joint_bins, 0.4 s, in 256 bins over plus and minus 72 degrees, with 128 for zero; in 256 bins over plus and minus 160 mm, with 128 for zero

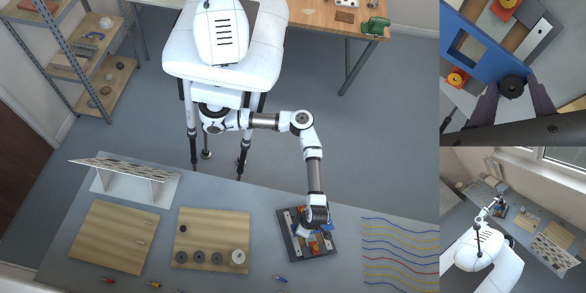R joints -99 102 98 91 77 81 -65, 568 447 134, 0 -1 -100, 97 -26 1, 41. Torso joints 672. Base. Camera 888 141 1284, -48 -8 -87, -22 98 3

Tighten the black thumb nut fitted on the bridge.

128 132 132 128 124 124 67 1 128 128 128 128
